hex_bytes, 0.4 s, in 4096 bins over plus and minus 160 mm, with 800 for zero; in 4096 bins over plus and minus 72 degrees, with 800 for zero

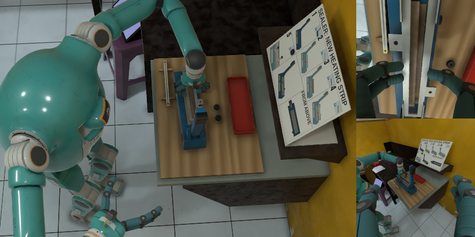R -87 1269 410, 54 30 79, 82 4 -57, 126, tips 0 -75 146, 12 74 147, -12 74 147. L 91 1702 979, -3 100 0, 99 3 12, 37, tips 0 27 130, 12 -27 131, -12 -27 131. Base. Camera 1816, 2 89 45, 100 -2 0

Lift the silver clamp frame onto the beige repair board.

800800800800800800000800800800800800800800800800B3BA5F7EE7F6800853D36800800800800800800800800800800800800
